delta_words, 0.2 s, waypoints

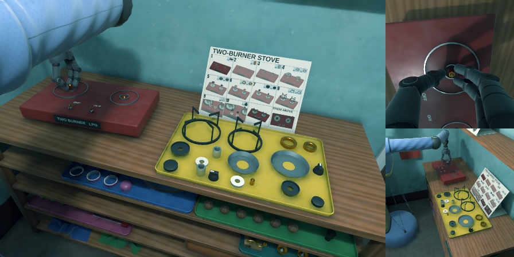R -514 569 1014, 0 100 0, 34 0 94, 18, tips 0 -21 176, 15 20 178, -15 20 178. Base. Camera 677, 3 61 79, 100 -5 0

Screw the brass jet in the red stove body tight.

R right 1 ccw 17 open 1t500501500i500500500m500501500
